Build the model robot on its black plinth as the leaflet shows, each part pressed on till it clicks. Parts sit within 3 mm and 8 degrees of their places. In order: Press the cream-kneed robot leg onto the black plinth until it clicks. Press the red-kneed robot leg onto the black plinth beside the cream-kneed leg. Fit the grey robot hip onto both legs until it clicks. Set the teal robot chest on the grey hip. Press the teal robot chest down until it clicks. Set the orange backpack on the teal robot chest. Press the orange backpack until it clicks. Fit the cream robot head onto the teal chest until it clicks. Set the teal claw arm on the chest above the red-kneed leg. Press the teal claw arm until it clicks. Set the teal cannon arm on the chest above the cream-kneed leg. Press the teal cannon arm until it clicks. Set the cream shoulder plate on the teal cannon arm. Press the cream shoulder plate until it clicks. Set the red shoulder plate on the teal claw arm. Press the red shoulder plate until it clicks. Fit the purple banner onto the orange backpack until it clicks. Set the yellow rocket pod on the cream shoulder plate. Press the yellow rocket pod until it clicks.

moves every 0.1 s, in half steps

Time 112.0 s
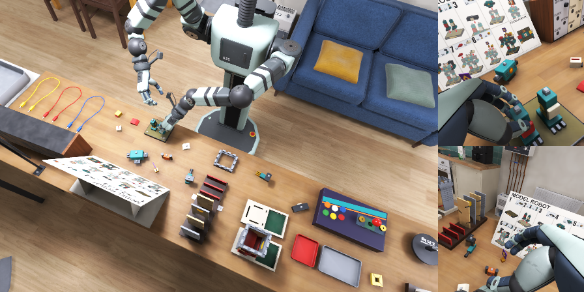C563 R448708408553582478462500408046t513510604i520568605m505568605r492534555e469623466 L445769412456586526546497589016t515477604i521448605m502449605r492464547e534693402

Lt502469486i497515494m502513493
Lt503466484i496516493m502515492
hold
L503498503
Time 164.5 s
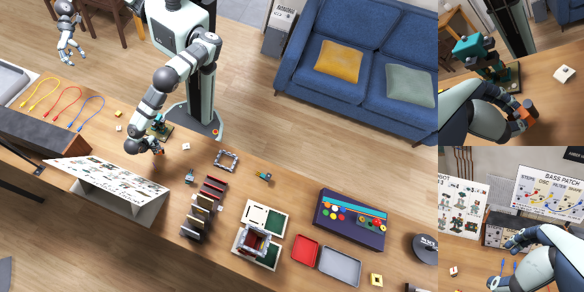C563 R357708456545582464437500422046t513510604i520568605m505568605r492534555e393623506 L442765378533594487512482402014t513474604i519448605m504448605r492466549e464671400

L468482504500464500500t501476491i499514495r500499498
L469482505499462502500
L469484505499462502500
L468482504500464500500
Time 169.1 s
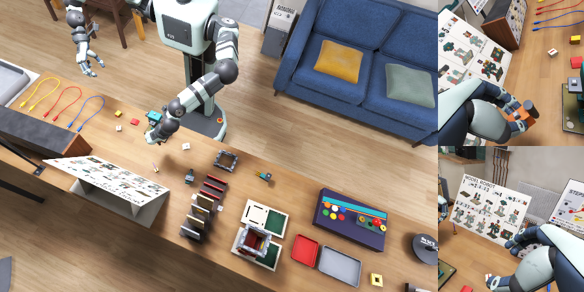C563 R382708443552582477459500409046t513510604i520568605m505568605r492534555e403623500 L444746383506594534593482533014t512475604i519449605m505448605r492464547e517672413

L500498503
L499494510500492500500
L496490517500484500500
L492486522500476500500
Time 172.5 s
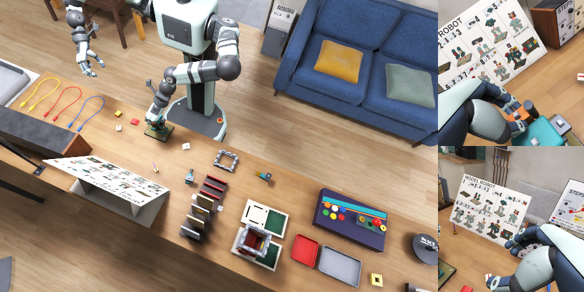C563 R382708443552582477460500409046t513510604i520568605m505568605r492534555e403623500 L435745407475594523543490590014t512475604i519449605m505448605r492464547e520668414

L500508503
L500508503
L502508501
L503508503
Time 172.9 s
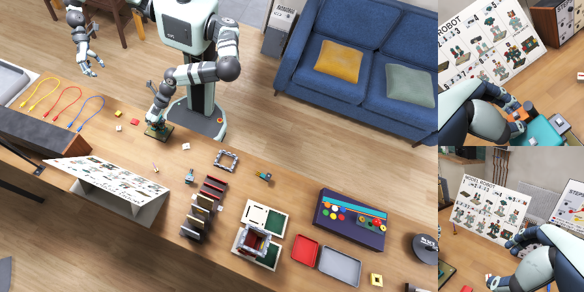C563 R382708443552582477460500409046t513510604i520568605m505568605r492534555e403623500 L435747407475594523543490590014t511474604i519449605m505448606r492464547e519669414

hold
L502508501
hold
L502500501
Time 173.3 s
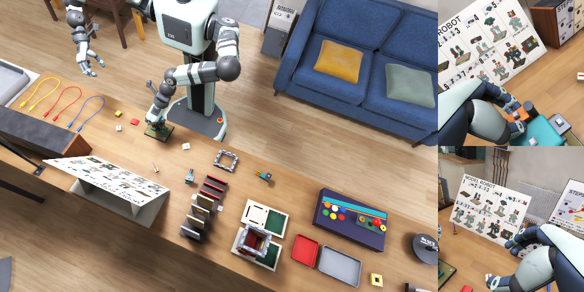C563 R382708443552582477460500409046t513510604i520568605m505568605r492534555e403623500 L435747407475594523543490590014t511475604i519449605m505448606r492464547e519669414

hold
Lt503476491m499513494
hold
hold
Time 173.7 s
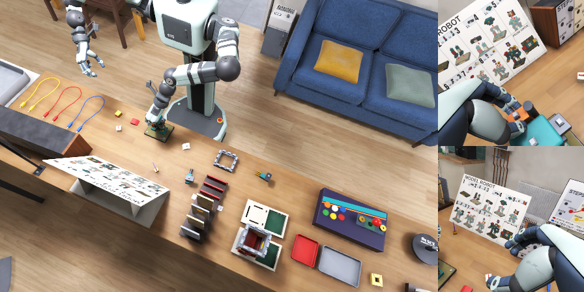C563 R382708443552582477459500409046t513510604i520568605m505568605r492534555e403623500 L435747407475594523543490590014t511475604i519449605m504448605r492464547e519669414

hold
Lt502486496i500507498m501507497
L503500503t500499500i500501500m500501500
Lt500501500i500499500m500499500
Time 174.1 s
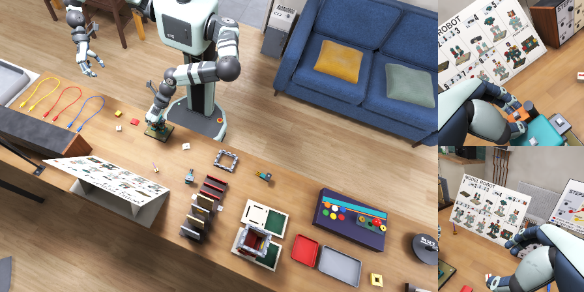C563 R382708443552582477460500409046t513510604i520568605m505568605r492534555e403623500 L435747407475594523543490590016t511476604i520448606m504447606r492464547e519669414

hold
Lt499500500i500499500m500499500
Lt500501500
Lt499505500i499496500m499496500
Lt500509500i500491499m500491499r500501504
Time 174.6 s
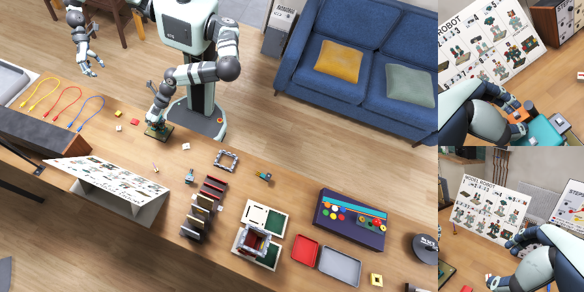C563 R382708443552582477460500409046t513510604i520568605m505568605r492534555e403623500 L435747407475594523543490590020t511477604i519446606m504445606r492464547e519669414

Lt501513500i500489500m501489499
Lt502514500i501490500m501491500r500501505
Lt502508500r500501505
hold
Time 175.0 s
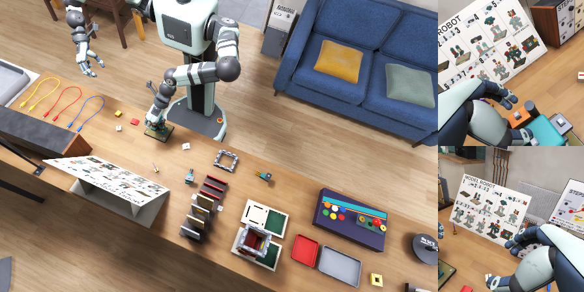C563 R382708443552582477460500409046t513510604i520568605m505568605r492534555e403623500 L435747407475594523543490590041t512487604i520434605m505433606r492466553e519669414

Lr500500503
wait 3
Lt501506501
hold
L500496506
hold
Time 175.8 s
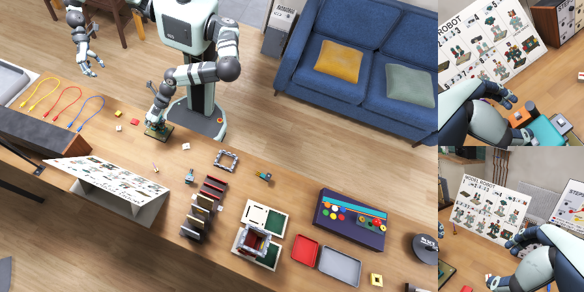C563 R382708443552582477460500409046t513510604i520568605m505568605r492534555e403623500 L435747407475594522543490590042t512487605i520433605m505433606r492466555e519669414

L500490506t501507500
L500476506
L500468503t501506500
L502468501t500502500
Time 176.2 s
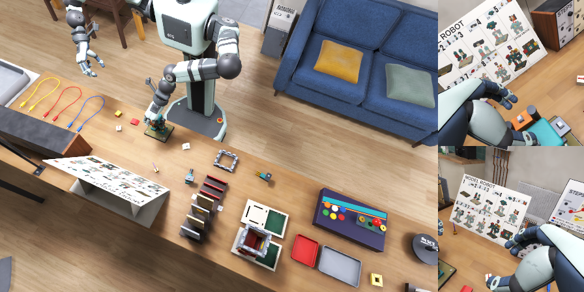C563 R382708443552582477460500409046t513510604i520568605m505568605r492534555e403623500 L435742407475594523543490590048t513493605i520433605m505433606r492466555e520666415

L502478501t500497500
L502488501t499495500
hold
hold
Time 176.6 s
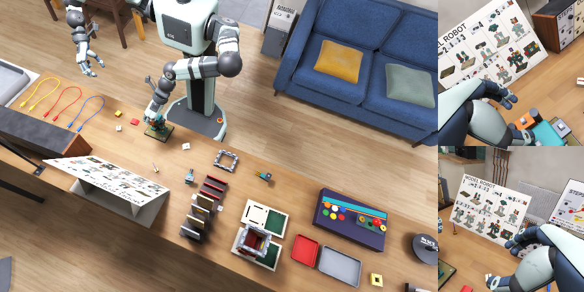C563 R382708443552582477460500409046t513510604i520568605m505568605r492534555e403623500 L435740407475594523543490590043t513489605i520433605m505433606r492466555e520664415

hold
L498500496497500500500t500503500i500496500m501496500
L495500490496500499500t500507500i500493500m501493500
L492500482491500498500t500510500i500490500m500490500
L488500477489500498500
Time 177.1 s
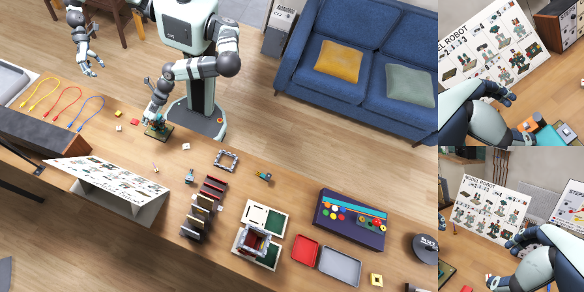C563 R382708443552582477459500409046t513510604i520568605m505568605r492534555e403623500 L434740406476595520543491590052t512493605i520428605m506428606r492466555e518664415

L487500475489500498500
L488500477489500498500
L492500482491500498500
L496502489493500499500
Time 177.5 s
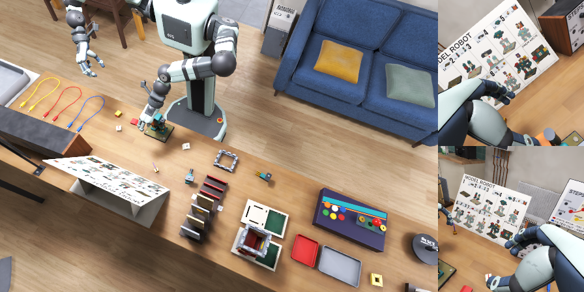C563 R382708443552582477459500409046t513510604i520568605m505568605r492534555e403623500 L431740399478597512543499590064t512499605i520422605m505422606r492466555e515664416

L500502494
hold
hold
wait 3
L500498503
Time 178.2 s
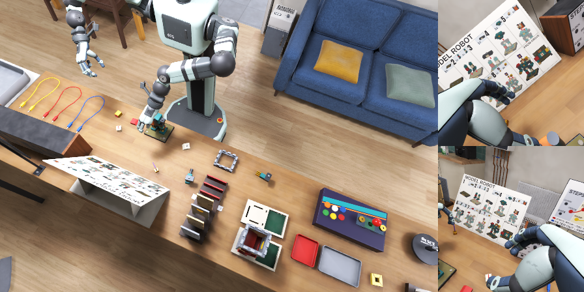C563 R382708443552582477460500409046t513510604i520568605m505568605r492534555e403623500 L431741398478597510543500590064t512499605i520422605m505422606r492466555e514664416

L502498504501502498500
L502502504
L502506501
L502508501
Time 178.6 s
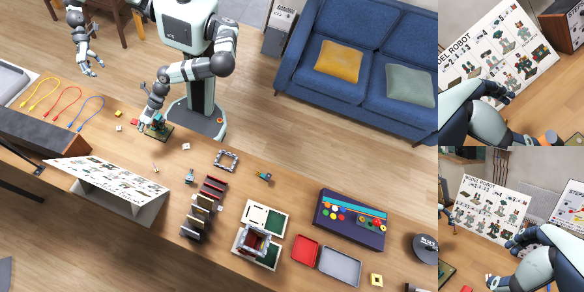C563 R382708443552582477460500409046t513510604i520568605m505568605r492534555e403623500 L431742399479597511543499590064t512499605i520422605m505422606r492466555e514665416

L502508501
L502508501
L502498501
hold
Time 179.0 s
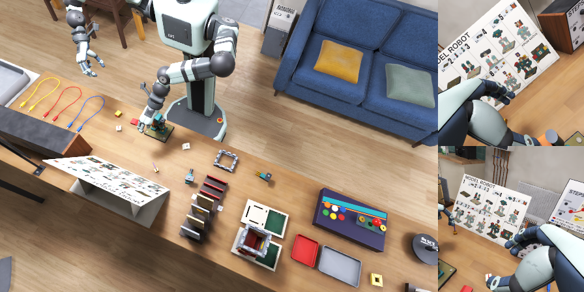C563 R382708443552582477460500409046t513510604i520568605m505568605r492534555e403623500 L431742399479597512543499590064t513499605i520422605m505422606r492466555e514665415

hold
hold
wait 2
L503504503
L502508504
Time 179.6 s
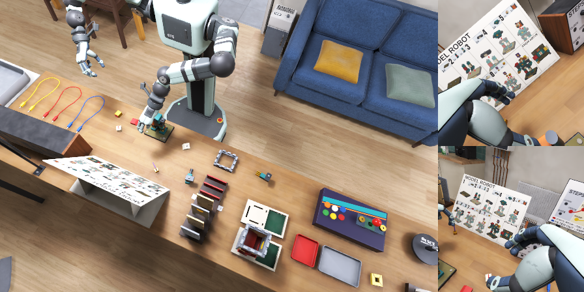C563 R382708443552582477460500409046t513510604i520568605m505568605r492534555e403623500 L431742398478597511543500590064t513499605i520422605m505422606r492466555e514665415

L502512504
L503516503
L503520503
L502522504t500499500
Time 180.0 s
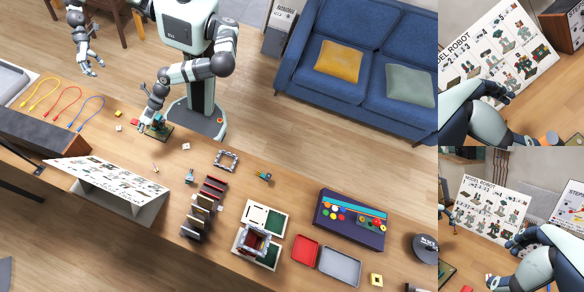C563 R382708443552582477460500409046t513510604i520568605m505568605r492534555e403623500 L431742398478597512543499590066t513501604i520422605m505422606r492466555e514665415

L503526505
L503530505
Lt499496500
hold
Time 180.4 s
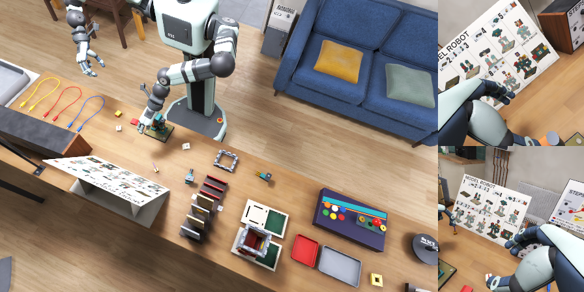C563 R382708443552582477460500409046t513510604i520568605m505568605r492534555e403623500 L431743398478597513543498590066t513501604i520422605m505422606r492466555e514666415

Lt499495501
hold
L503524505
L503512508t499495501
L503496508t499494501
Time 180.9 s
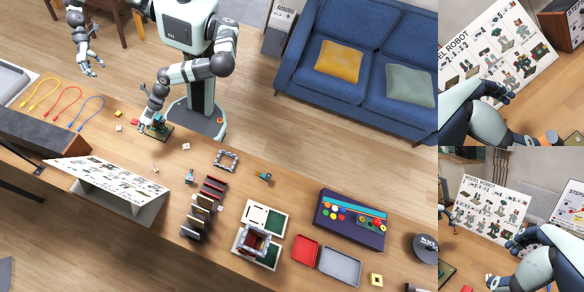C563 R382708443552582477459500409046t513510604i520568605m505568605r492534555e403623500 L431742398479597513543497590064t513499605i520422605m505422606r492466555e513665415

L502486507
L502478504t499498500
L503482503t500502500
hold
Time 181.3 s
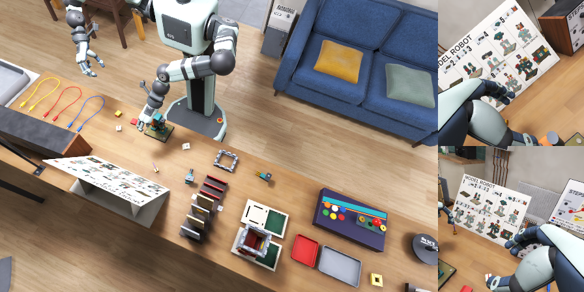C563 R382708443552582477460500409046t513510604i520568605m505568605r492534555e403623500 L431740399479597511543499590061t512496605i520422605m505422606r492466555e514663416

Lt500503500
hold
hold
hold
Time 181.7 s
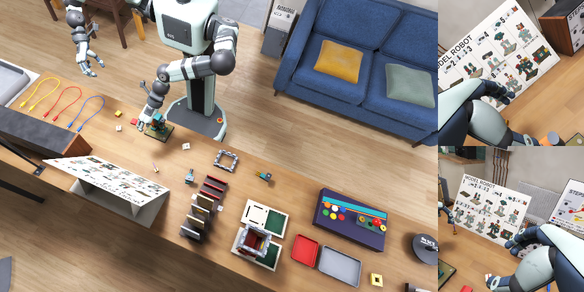C563 R382708443552582477460500409046t513510604i520568605m505568605r492534555e403623500 L431739399479597511543499590064t512499605i520422605m505422606r492466555e514663416

R502518494500494503500t499498500i500502500m500503500 L509482502500500503500
R503540484500488506500 L524468502502500504500
R502564473498484509500i500502500 L555476500505498510500
R502582467498480511500 L586494498507498517500e619522500
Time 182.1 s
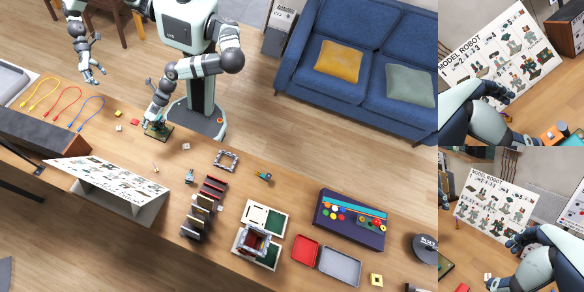C563 R382719439550584481469498405049t512508604i520570605m505570605r492534555e398627494 L439735399473595513543500590064t512499605i520422605m505422606r492466555e523661416

R503588463498476511500 L603504497508498518500e639544507
R506588463498476511500 L608508498510500519500e641548524
R504588464495476512500 L603506500510500519500e639548541
R502588464495476512500 L602506501507498519500
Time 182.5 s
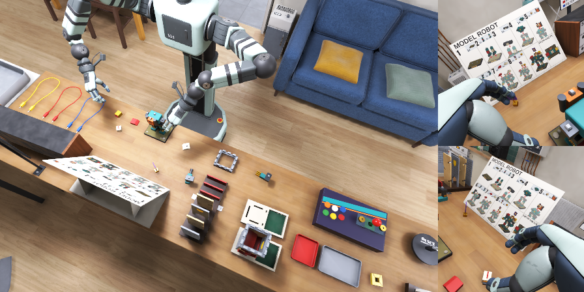C563 R382739430546588489487494401050t512508604i520570605m505570605r492534555e389642482 L461736398460590519542500591064t512499605i520422605m505422606r492466555e553671422

R500588466495478512500 L601506500508498518500
R500588466494478510500 L598506500508498518500
R502588464494476510500 L579506500508500515500
R500588466495476509500 L557504502506500511500
